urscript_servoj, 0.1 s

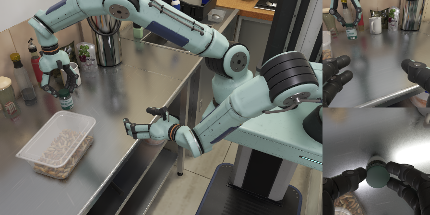R joints 35 38 -57 77 11 73 86, 269 -821 109, 0 1 -100, -95 31 1, 33, tips 0 -28 175, 15 26 177, -15 29 177. L joints -44 77 11 102 103 54 -101, 248 -473 81, -30 -92 -24, -95 31 0, 89, tips 0 56 177, 15 -55 178, -15 -55 178. Torso joints 529. Camera 954 -29 811, -69 -35 -63, -45 89 0
servoj([0.6143, 0.6633, -1.0011, 1.3396, 0.1979, 1.2820, 1.5090]) # right
rq_move(201) # right
set_thumb([0.000, -0.028, 0.175]) # right
set_index([0.015, 0.026, 0.177]) # right
set_middle([-0.015, 0.029, 0.177]) # right
servoj([-0.7601, 1.3472, 0.1931, 1.7720, 1.8050, 0.9486, -1.7701]) # left
rq_move(106) # left
set_thumb([0.000, 0.056, 0.177]) # left
set_index([0.015, -0.055, 0.178]) # left
set_middle([-0.015, -0.055, 0.178]) # left
set_torso([0.529])

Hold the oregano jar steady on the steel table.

servoj([0.7271, 0.7491, -0.9621, 1.1355, 0.1991, 1.3917, 1.4931]) # right
rq_move(225) # right
set_thumb([0.000, -0.007, 0.168]) # right
set_index([0.015, 0.013, 0.174]) # right
set_middle([-0.015, 0.010, 0.171]) # right
servoj([-0.7593, 1.3481, 0.1933, 1.7706, 1.8018, 0.9489, -1.7683]) # left
rq_move(105) # left
set_thumb([0.000, 0.057, 0.177]) # left
